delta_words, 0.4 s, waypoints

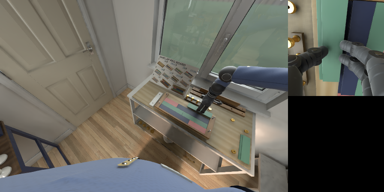R 470 693 438, 0 100 0, -60 0 -80, 22, tips 0 -27 178, 15 17 179, -15 17 179. Base. Camera 1515, 0 76 65, 100 1 0

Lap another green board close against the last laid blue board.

R left 4 down 10 away 2 tipleft 2 close 14t500514496i500491496m500490497 B500500501
